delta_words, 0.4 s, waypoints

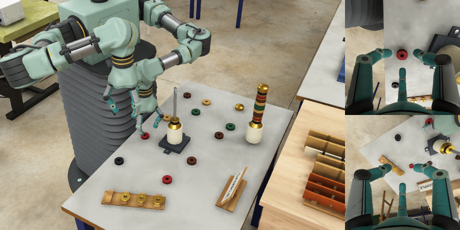R -131 625 851, 2 100 -3, 99 -2 11, 55, tips 0 -36 147, 31 18 147, -31 18 147. L -96 839 1025, 0 100 0, 99 0 17, 54, tips 0 35 146, 30 -17 146, -30 -18 147. Base. Camera 888, 0 61 79, 100 -1 0

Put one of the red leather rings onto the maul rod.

R left 15 down 92 near 76 tipaway 1 cw 5 open 1t500500500i500500500m501500500 L left 6 down 19 near 9 tipaway 0 open 1t500500500i500500500m500500500 B500500500
